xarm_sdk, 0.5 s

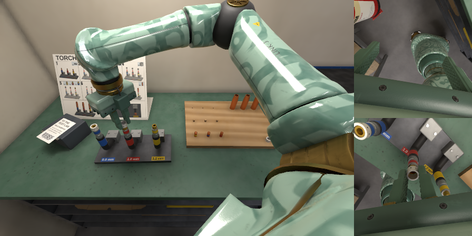R 503 -126 191, 0 0 -100, 25 -97 0, 20. L 383 290 298, 0 0 -100, 0 -100 0, 110. Base. Head -40 44. Camera 157 -53 511, 55 -46 -69, -64 -77 0
right.set_servo_cartesian([503.4, -125.8, 190.7, -179.8, 0.2, 14.7])
right.set_gripper_position(154)
left.set_servo_cartesian([383.0, 290.3, 298.4, 179.9, 0.0, 0.1])
left.set_gripper_position(850)
base.move(0.0, 0.0, 0.0)
head.move(-40.0, 43.9)

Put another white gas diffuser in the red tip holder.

right.set_servo_cartesian([503.5, -126.1, 187.7, -179.7, 0.1, 14.7])
right.set_gripper_position(85)
left.set_servo_cartesian([382.8, 290.1, 298.6, 179.9, 0.0, 0.1])
base.move(0.0, 0.1, 0.0)
